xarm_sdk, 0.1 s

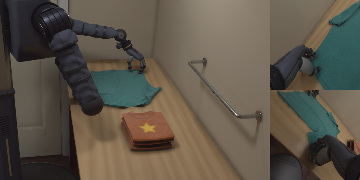R 256 -31 18, -10 1 -100, 99 -11 -10, 32, tips 15 23 124, 21 71 125, 4 70 125, -13 71 122, -28 72 109. L 672 132 16, 0 -1 -100, -73 69 -1, 32, tips 15 -23 124, 21 -70 125, 4 -70 125, -13 -71 122, -28 -73 109. Camera -372 -1442 864, 49 74 -46, 85 -52 7
right.set_servo_cartesian([256.1, -30.5, 18.1, -174.4, 0.0, 83.7])
right.set_gripper_position(287)
right.move_thumb(14.6, 23.2, 124.3)
right.move_index(21.2, 70.8, 125.4)
right.move_middle(4.0, 70.2, 124.8)
right.move_ring(-12.7, 70.9, 121.7)
right.move_little(-27.9, 72.4, 109.4)
left.set_servo_cartesian([672.4, 132.2, 16.1, -179.7, -0.3, -133.4])
left.set_gripper_position(286)
left.move_thumb(15.1, -22.8, 124.1)
left.move_index(20.8, -69.8, 125.3)
left.move_middle(3.9, -70.4, 124.9)
left.move_ring(-12.6, -71.1, 121.7)
left.move_little(-28.0, -73.0, 108.8)

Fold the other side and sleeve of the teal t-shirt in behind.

right.set_servo_cartesian([251.5, -29.9, 17.0, -174.1, 0.0, 83.7])
right.set_gripper_position(284)
right.move_thumb(14.8, 23.1, 124.3)
right.move_index(20.7, 70.2, 125.4)
right.move_middle(4.0, 69.8, 125.7)
right.move_ring(-12.7, 71.0, 121.7)
right.move_little(-27.9, 72.5, 109.4)
left.set_servo_cartesian([675.8, 133.2, 12.9, -179.7, -0.2, -133.4])
left.set_gripper_position(292)
left.move_thumb(14.2, -23.2, 124.6)
left.move_index(20.8, -71.8, 125.3)
left.move_middle(3.6, -71.5, 126.0)
left.move_ring(-12.6, -70.5, 121.7)
